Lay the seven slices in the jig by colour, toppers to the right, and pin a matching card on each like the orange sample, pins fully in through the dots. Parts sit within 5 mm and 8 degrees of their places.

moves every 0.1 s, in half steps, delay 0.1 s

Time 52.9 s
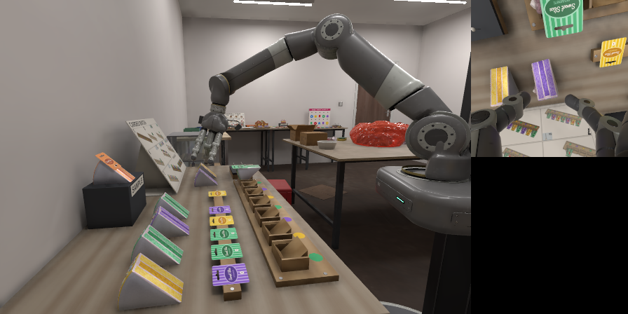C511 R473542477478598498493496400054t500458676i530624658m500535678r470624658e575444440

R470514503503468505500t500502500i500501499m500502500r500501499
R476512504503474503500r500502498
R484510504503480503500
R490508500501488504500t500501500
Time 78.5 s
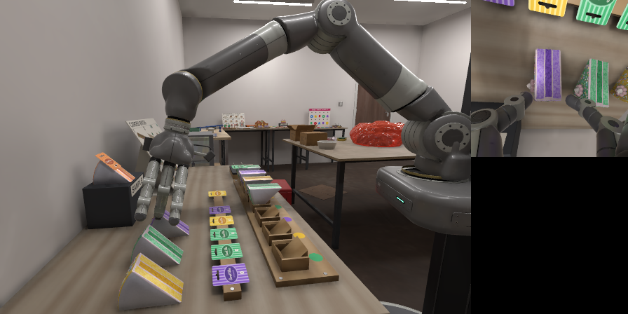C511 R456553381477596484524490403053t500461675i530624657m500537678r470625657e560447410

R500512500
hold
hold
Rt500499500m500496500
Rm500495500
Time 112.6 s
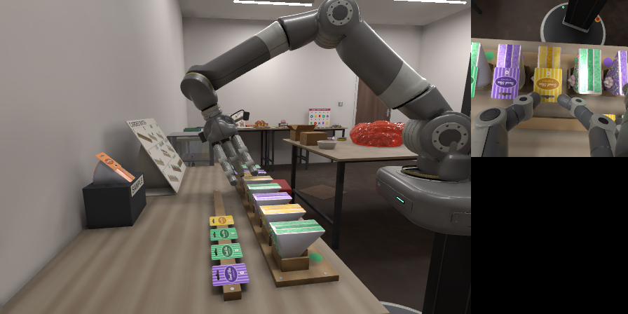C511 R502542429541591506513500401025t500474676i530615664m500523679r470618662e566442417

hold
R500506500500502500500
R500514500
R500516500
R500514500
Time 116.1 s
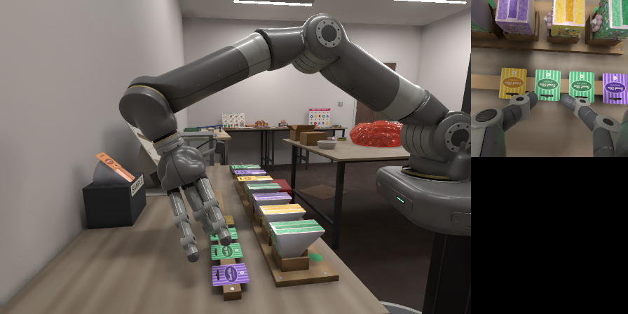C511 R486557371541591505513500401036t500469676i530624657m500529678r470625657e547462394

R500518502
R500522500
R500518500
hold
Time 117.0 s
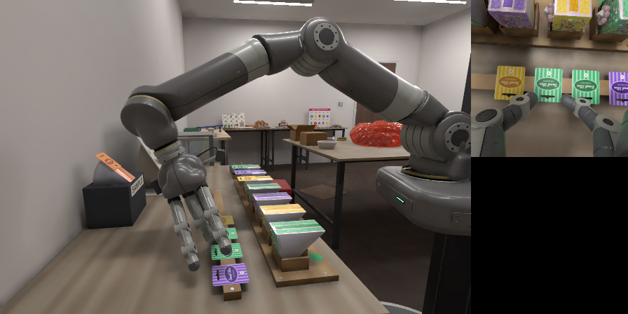C511 R486561371541591505513500401036t500469676i530624657m500529678r470625657e546463394

Rt500505500
Rt500505500m500495500
Rt500505500m500495500
Rt500505500m500495500
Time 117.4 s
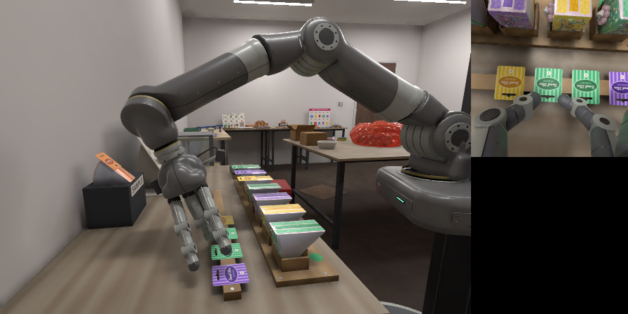C511 R486561371541591505513500401026t500474676i530624657m500523678r470625657e546463394

Rt500502499i500499501m500497499r500499501
Ri500497502r500497502
R500496500i500496503r500496503
R500474502i500497502r500496503
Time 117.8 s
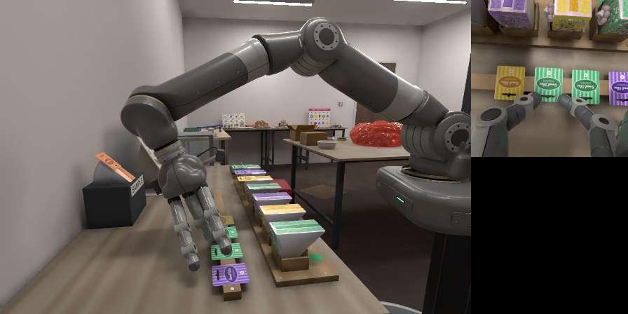C511 R486561371541591505513500401025t500475676i530622659m500524679r470622659e546463394

R504446507i500495504r500495504
R512426522
R521420542
R532428562
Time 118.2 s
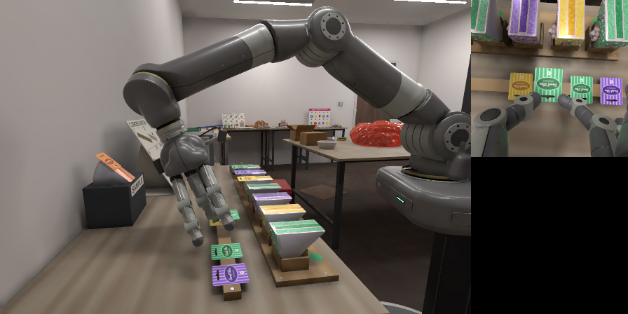C511 R487549375540591505513500401025t500475676i530617663m500523679r470617663e550458395

R542442578
R546458588i500499501r500498501
R548474593
R547490591
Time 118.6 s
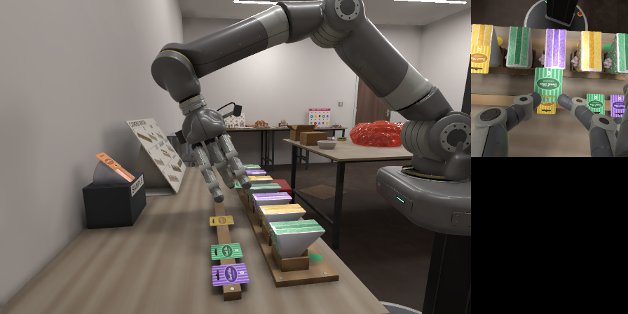C511 R495538390540592505513500401025t500475676i530616664m500523678r470616664e561445403

R543504582
R529518559
R516528533
R507524513
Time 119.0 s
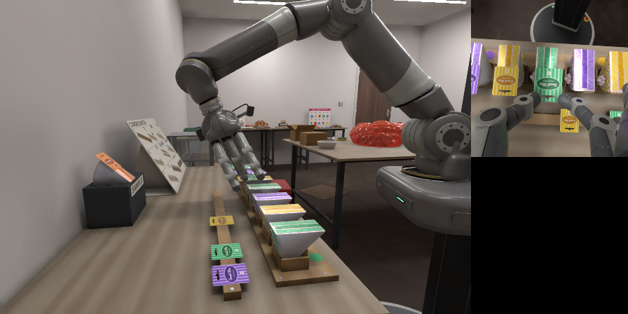C511 R504539408540591505513499401025t500475676i530615665m500523678r470615664e568439409

R503512503
hold
hold
R499508502
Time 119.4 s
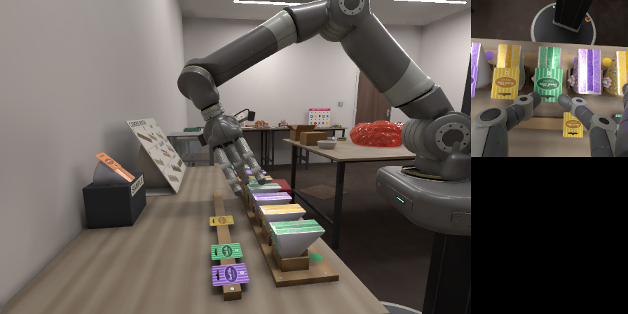C511 R505542409541591505513500401025t500475676i530615665m500523678r470615664e568440410

R499514502
R500516500
R500512500500502500500
R500508500
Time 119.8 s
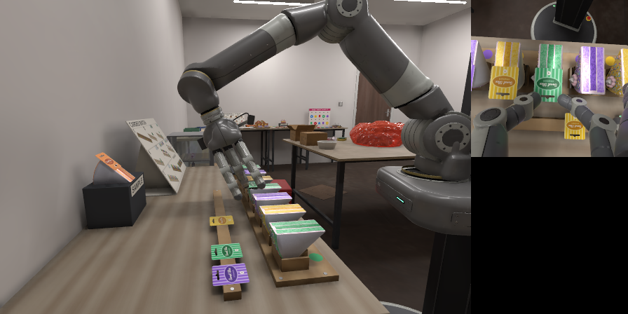C511 R505544409541591505513500401025t500475676i530615665m500523678r470615664e567440410

hold
hold
hold
Rt500501500i500501499m500498499r500501500
Rt500498500i500504497m500501499r500505497
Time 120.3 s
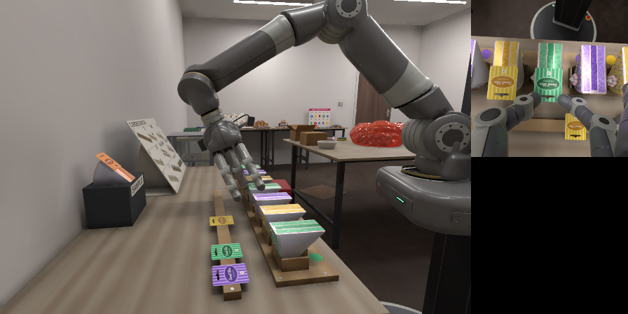C511 R505545409541591505512500401025t500475676i530615665m500523678r470615664e566441410

Rt500495500i500508493m500504500r500508494
Rt500494500i500508493m500506500r500507494
hold
hold
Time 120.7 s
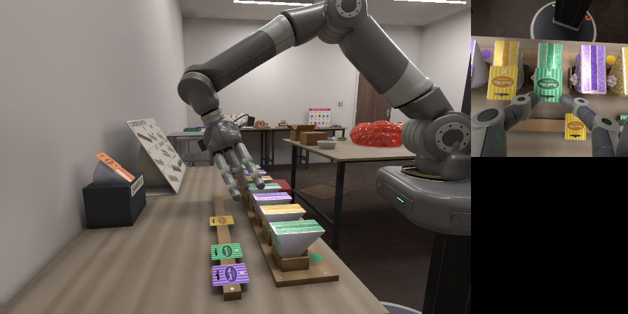C511 R505545409541591505512500401034t500470676i530623658m500528678r470623659e566441410

Rt500499500
Rr500501499
R498492492
R496480476
R490482451
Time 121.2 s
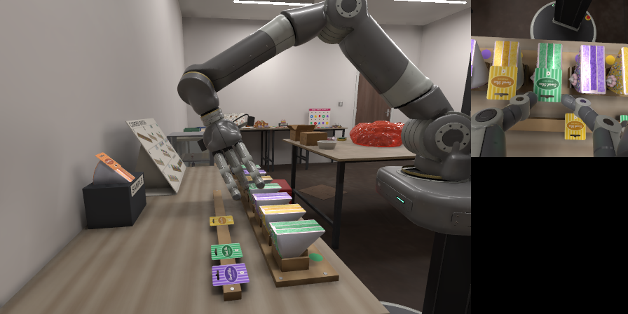C511 R505545408541591505512500401037t500469676i530624657m500529678r470624657e566441410

R484494426
R480508408
R480516402
R480518402
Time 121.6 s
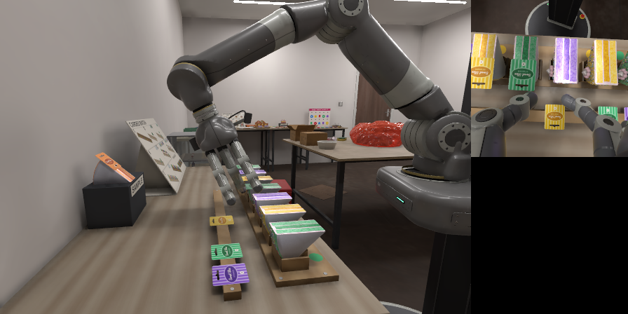C511 R501543393541591505512500401037t500469676i530624657m500529678r470625657e564443405

R481520404
R481522404
R481522404
R481522404
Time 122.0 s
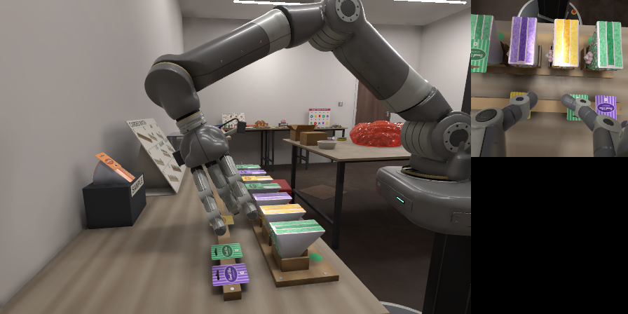C511 R497547371541591505512500401037t500469676i530624657m500529678r470625657e557449396

R481522404499498502500
R481524408
R483524414
R485522430
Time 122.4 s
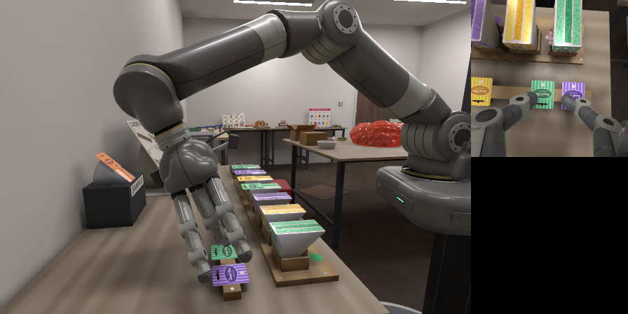C511 R493552350541591505513500401037t500469676i530624657m500529678r470625657e550459385

R490516451
R493512473
R497506488
R499504496
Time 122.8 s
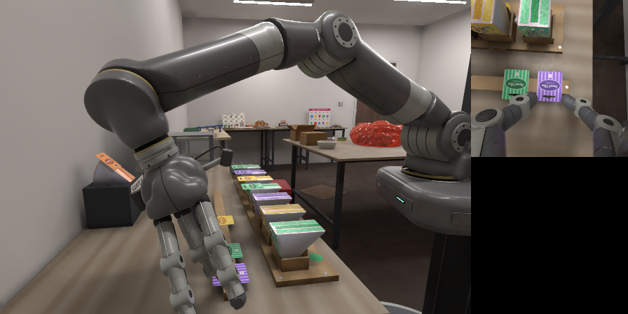C511 R490556338540591505513500401037t500469676i530624657m500529678r470625657e547467378

hold
hold
hold
R500508500
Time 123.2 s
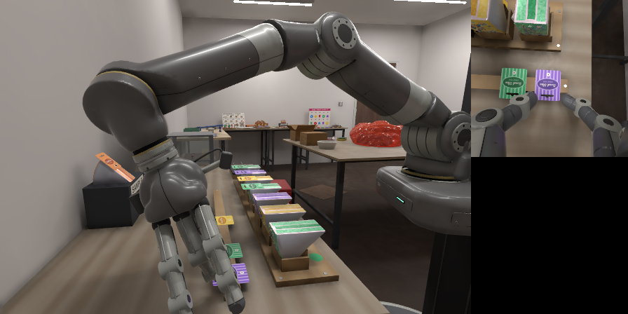C511 R490557338540591505513500401037t500469676i530624657m500529678r470625657e547467378

R500518500
R500522500
R500516500
R500508500
